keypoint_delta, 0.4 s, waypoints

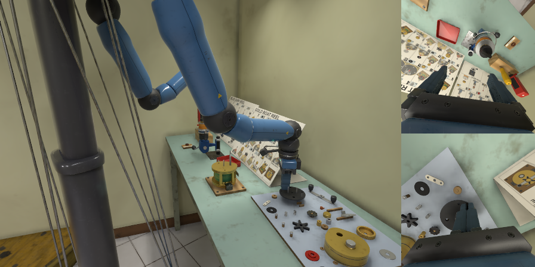R 313 474 818, 0 100 1, 18 -1 98, 5. L 52 225 1236, 23 96 18, -62 0 79, 94. Base. Camera 527, -1 30 96, 100 3 0

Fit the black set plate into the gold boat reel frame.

R456446516506499503490499494 L499500500 B500500500
